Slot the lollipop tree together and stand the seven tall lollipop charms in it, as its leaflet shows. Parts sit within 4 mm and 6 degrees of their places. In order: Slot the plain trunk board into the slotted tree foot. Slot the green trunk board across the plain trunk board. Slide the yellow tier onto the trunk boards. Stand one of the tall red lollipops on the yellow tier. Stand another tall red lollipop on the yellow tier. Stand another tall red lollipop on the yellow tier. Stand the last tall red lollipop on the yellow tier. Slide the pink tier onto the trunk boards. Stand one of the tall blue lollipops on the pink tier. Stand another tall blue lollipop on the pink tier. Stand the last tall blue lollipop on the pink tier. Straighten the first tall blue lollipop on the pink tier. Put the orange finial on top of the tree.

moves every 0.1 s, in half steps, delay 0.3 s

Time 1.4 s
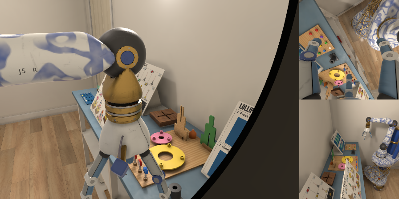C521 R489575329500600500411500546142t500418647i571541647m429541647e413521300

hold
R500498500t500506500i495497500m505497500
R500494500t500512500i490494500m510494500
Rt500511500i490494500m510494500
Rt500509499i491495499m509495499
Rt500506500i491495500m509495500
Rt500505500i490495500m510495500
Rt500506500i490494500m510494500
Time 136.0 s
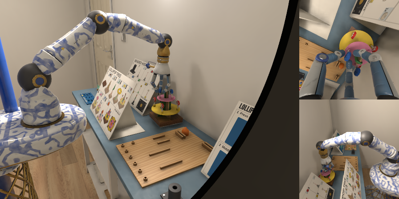C521 R512590512494600500590505544024t500480647i518510647m483510647e444504482

R528470494501502498500
R547480490500504494500
R563490488500504494500
R566500490500504494500
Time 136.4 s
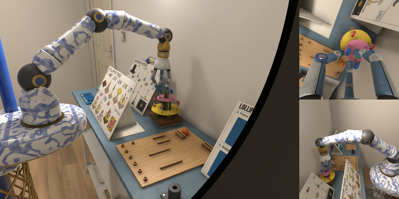C521 R513582512494600500590505544028t500478647i519511647m481511647e443502481

R550510492500504494500
R526516495
hold
R502504501
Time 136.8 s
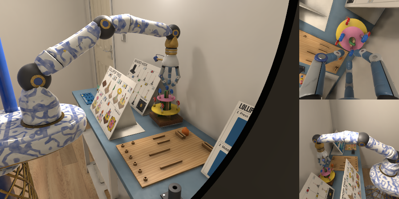C521 R524579510498600500591502542028t500478647i519511647m481511647e451511479

hold
hold
hold
R497504503497506490500
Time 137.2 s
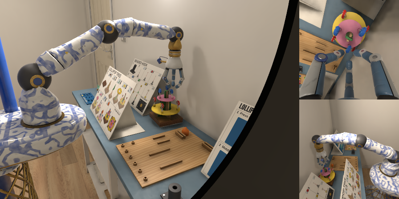C521 R529582509500600500592500540028t500478647i519511647m481511647e454514479

R493508506495512481500
R491512505495512481500e458472531
R496518505494510487500e471490525
R499524502e488500515
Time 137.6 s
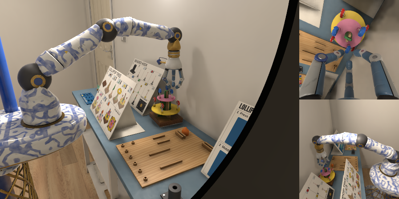C521 R529583510505600499593496538028t500478647i519511647m481511647e452512480

R500524500
R500520500501500498500
R500516500
hold
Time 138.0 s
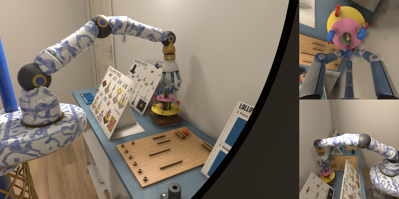C521 R528587510512599495594490532028t500478647i519511647m481511647e446509484

hold
hold
Rt500502499i498499499m501499499
Ri499499500m501499500
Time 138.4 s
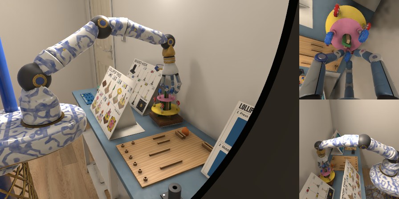C521 R528590510513599496594489532028t500478647i519511647m481511647e446509485

Rt500503500i497498500m502498500
Rt500502499i497498498m503498499
Rt500504499i494497498m505497498
Rt500501499i498499499m502499499
Rt500503500i496498499m504498499
Rt500499501i503501501m499501501
Rt500501500i498499500m502499500
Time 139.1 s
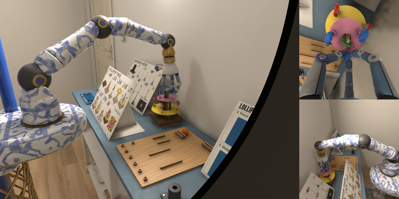C521 R528590510513599496594489532018t500482646i514508645m485508645e446509485

Rt500502499i497498499m503499499
Rm503498499
hold
hold
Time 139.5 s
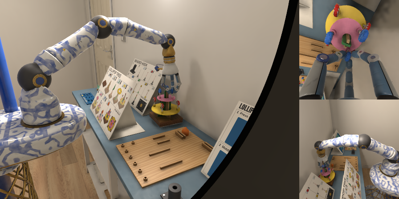C521 R528590510513599496594489532016t500483646i513508646m486508646e446509485

hold
hold
hold
hold
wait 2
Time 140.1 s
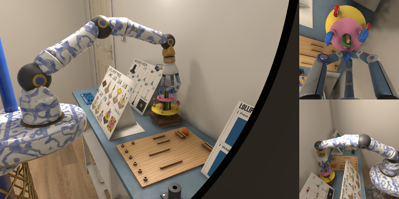C521 R528590510513599496594489532014t500484645i512507645m487507645e446509485

R501500498501500503500m502499499
R501500498504498506500
R503500497506498507500
R503498497505498509500
R503498497507498509500
R503500497507498509500
R504500495505498509500
